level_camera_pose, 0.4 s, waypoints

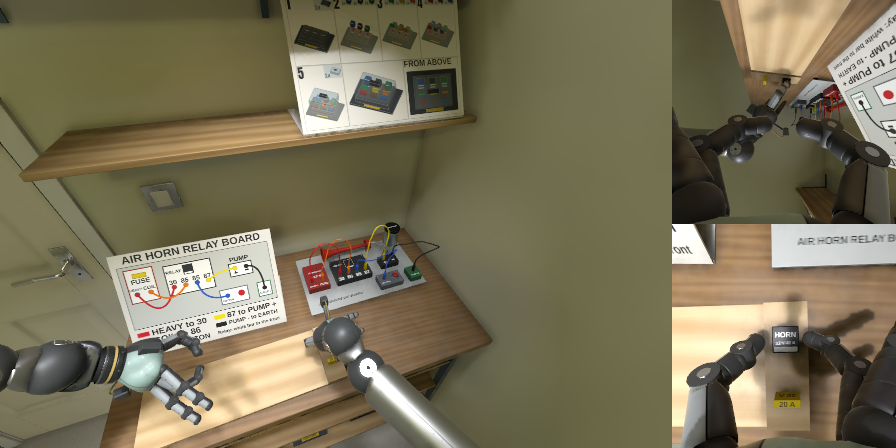R -30 741 393, -19 86 47, 93 0 37, 38, tips 0 -29 145, 23 102 130, 0 27 147, -23 103 129. L -286 604 261, 67 66 32, -43 0 90, 21, tips 0 21 129, 23 -103 129, 0 -18 130, -23 -102 129. Base. Camera 791, 0 64 77, 100 0 0
R493685348481586547593500537038t500500500i500500500m500500500r500500500 L429651315567566532457500590021t500500500i500500500m500500500r500500500 B500500500

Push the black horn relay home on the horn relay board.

R493688348481586547593500537038i500499500r500500499 Li500501501r500499500
